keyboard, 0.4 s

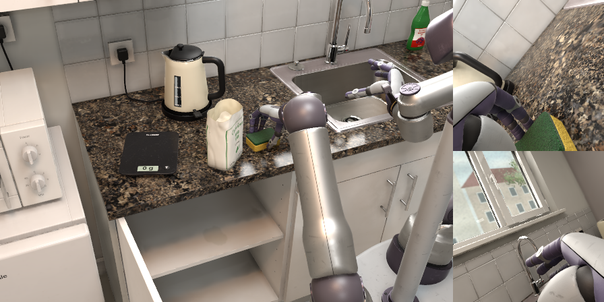R 377 640 1215, -62 32 72, 62 -37 69, 106, tips 16 -12 136, 28 115 137, 6 116 138, -18 116 134. L 124 888 1300, -32 94 8, 41 21 -88, 59, tips 16 -11 137, 26 -87 139, 6 -86 139, -15 -82 135. Camera 1826, 0 59 81, 100 -1 0

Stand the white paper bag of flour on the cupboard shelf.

L> z16 thumb 0 2 -1 index 0 -2 -1 middle 0 -5 -1 ring 0 -1 0
